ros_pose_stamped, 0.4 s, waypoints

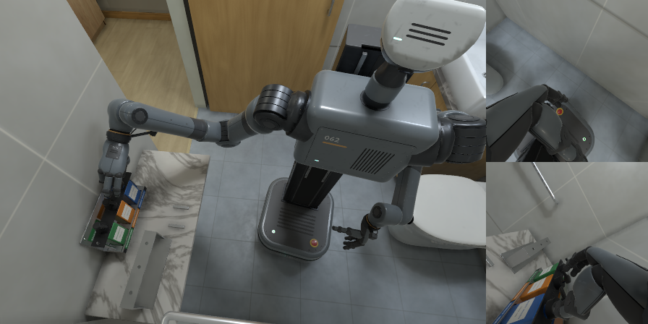R 326 -639 1019, 37 -25 -89, 91 29 29, 60, tips 16 8 123, 27 84 124, 6 85 124, -13 40 66. L 194 139 662, 11 -77 -63, -26 -64 72, 96, tips 17 13 122, 29 -106 123, 6 -107 125, -18 -107 121. Base. Camera 510 -174 1700, -46 -15 -87, -28 96 -2
right_pose: {position: {x: 0.3260, y: -0.6392, z: 1.0193}, orientation: {x: 0.595, y: 0.770, z: 0.013, w: 0.229}}
right_gripper: {position: 0.0599}
right_thumb: {thumb_x: 0.0165, thumb_y: 0.0083, thumb_z: 0.1232}
right_index: {index_x: 0.0270, index_y: 0.0843, index_z: 0.1242}
right_middle: {middle_x: 0.0056, middle_y: 0.0850, middle_z: 0.1242}
right_ring: {ring_x: -0.0131, ring_y: 0.0401, ring_z: 0.0660}
left_pose: {position: {x: 0.1944, y: 0.1389, z: 0.6625}, orientation: {x: 0.899, y: -0.097, z: 0.105, w: 0.414}}
left_gripper: {position: 0.0960}
left_thumb: {thumb_x: 0.0169, thumb_y: 0.0126, thumb_z: 0.1220}
left_index: {index_x: 0.0291, index_y: -0.1060, index_z: 0.1235}
left_middle: {middle_x: 0.0056, middle_y: -0.1069, middle_z: 0.1246}
left_ring: {ring_x: -0.0180, ring_y: -0.1070, ring_z: 0.1210}
base: {forward: 0.0000, left: 0.0000, turn_left: 0.000}

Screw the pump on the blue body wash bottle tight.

right_pose: {position: {x: 0.3715, y: -0.6413, z: 1.0183}, orientation: {x: 0.595, y: 0.769, z: 0.014, w: 0.231}}
right_gripper: {position: 0.0603}
right_thumb: {thumb_x: 0.0166, thumb_y: 0.0077, thumb_z: 0.1232}
right_index: {index_x: 0.0268, index_y: 0.0846, index_z: 0.1242}
right_middle: {middle_x: 0.0056, middle_y: 0.0853, middle_z: 0.1242}
right_ring: {ring_x: -0.0132, ring_y: 0.0402, ring_z: 0.0662}
left_pose: {position: {x: 0.1949, y: 0.1386, z: 0.6624}, orientation: {x: 0.899, y: -0.096, z: 0.104, w: 0.414}}
